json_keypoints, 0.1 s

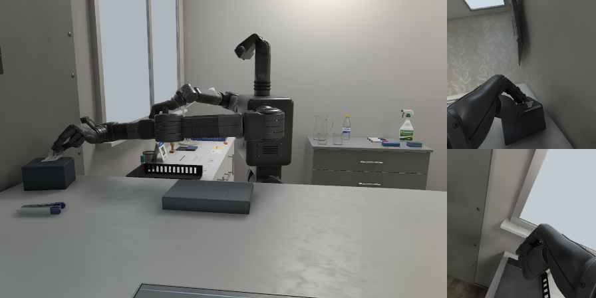R 441 -331 103, 34 22 -91, 92 -25 28, 0, tips 21 44 80, 18 48 125, 6 43 75, -10 40 66, -22 39 59. L 705 181 100, 63 55 -54, 1 -71 -71, 0, tips 15 -40 123, 23 -49 125, 6 -50 125, -10 -41 57, -22 -41 51. Camera 273 1361 346, -9 -97 -21, -100 10 0
{"right": {"points": [399.8, -357.8, 213.0, 431.4, -328.7, 100.5, 449.9, -333.8, 106.1], "thumb": [20.8, 44.4, 80.3], "index": [17.6, 48.1, 124.7], "middle": [5.8, 43.1, 74.7], "ring": [-10.1, 40.3, 66.2], "little": [-21.9, 39.1, 59.4]}, "left": {"points": [629.2, 115.1, 165.2, 705.1, 174.4, 93.1, 705.0, 188.5, 107.2], "thumb": [14.7, -40.5, 123.4], "index": [23.1, -49.2, 125.2], "middle": [6.1, -50.0, 124.6], "ring": [-9.6, -41.4, 56.7], "little": [-21.6, -41.0, 51.2]}}

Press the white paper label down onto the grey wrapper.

{"right": {"points": [399.3, -358.4, 213.0, 431.0, -329.3, 100.5, 449.4, -334.4, 106.2], "thumb": [21.3, 44.4, 80.4], "index": [17.6, 47.9, 124.8], "middle": [5.7, 43.1, 74.6], "ring": [-10.0, 40.4, 66.6], "little": [-22.2, 38.9, 59.8]}, "left": {"points": [629.4, 121.4, 185.3, 705.2, 180.8, 113.1, 705.0, 194.9, 127.2], "thumb": [20.8, -76.3, 103.4], "index": [18.0, -30.5, 115.5], "middle": [4.3, -32.8, 113.3], "ring": [-10.6, -42.4, 55.7], "little": [-21.6, -42.0, 51.2]}}
